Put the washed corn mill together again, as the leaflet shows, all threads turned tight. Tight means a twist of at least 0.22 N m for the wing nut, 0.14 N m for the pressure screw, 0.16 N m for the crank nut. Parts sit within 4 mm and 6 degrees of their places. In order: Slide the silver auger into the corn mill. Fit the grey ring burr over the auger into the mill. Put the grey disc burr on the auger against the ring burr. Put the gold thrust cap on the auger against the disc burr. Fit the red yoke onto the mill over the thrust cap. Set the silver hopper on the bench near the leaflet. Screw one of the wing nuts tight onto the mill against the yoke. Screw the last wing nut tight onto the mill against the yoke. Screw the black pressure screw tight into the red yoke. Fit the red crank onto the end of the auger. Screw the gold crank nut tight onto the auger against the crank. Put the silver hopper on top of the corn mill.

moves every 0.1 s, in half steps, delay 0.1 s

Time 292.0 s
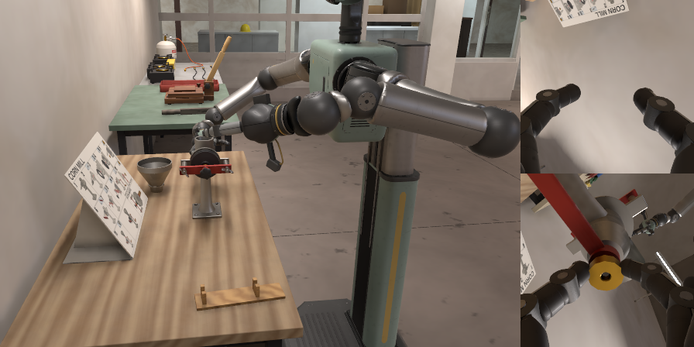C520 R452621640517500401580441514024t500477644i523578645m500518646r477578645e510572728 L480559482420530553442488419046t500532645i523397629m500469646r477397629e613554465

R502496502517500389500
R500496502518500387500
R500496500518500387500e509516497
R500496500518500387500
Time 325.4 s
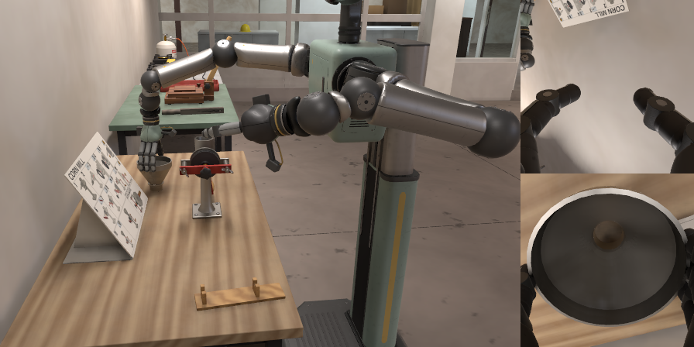C520 R400638660500600500483500401124t500429646i523566647m500571647r477567647e469541678 L480560481421530553442488419046t500532645i523397629m500469646r477397629e613554465

R511434496
R518426487e510454512
R532416477500494502500e517444523
R544408464497486504500e523440532
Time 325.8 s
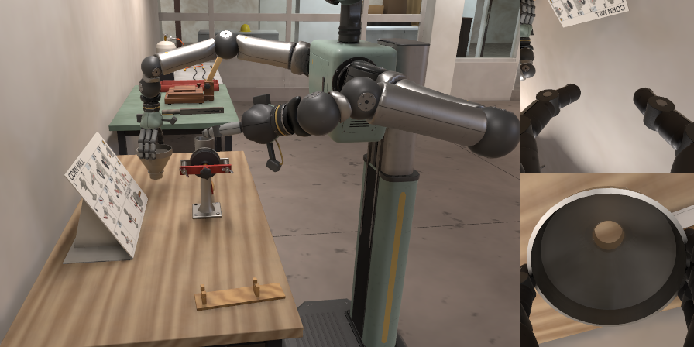C520 R402625658500600500483500401124t500429646i523566647m500571647r477567647e471532681 L480560481421530553442488419046t500532645i523397629m500469646r477397629e613554465

R553404456497478506500e528434531
R558408450499474506500e531430521
R563412447499472506500e531432511
R561416447499470504500e531430499
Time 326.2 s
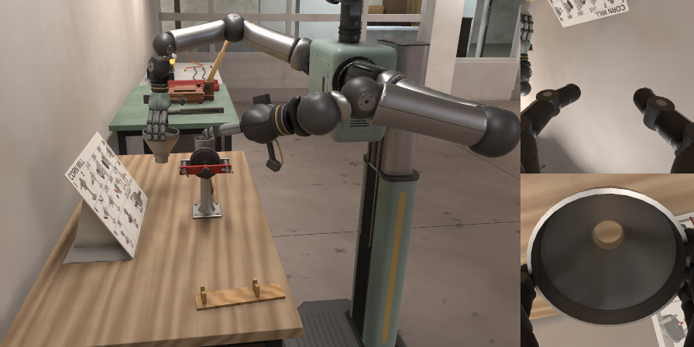C520 R412605649495600499498498400124t500429646i523566647m500571647r477567647e477518689 L480560482421530553442488419046t500532645i523397629m500469646r477397629e613554465

R561416445500466502500e528432488
R564416443502464500500e530430478
R565418443502464498500e531430468
R563418445503464496500e532434462
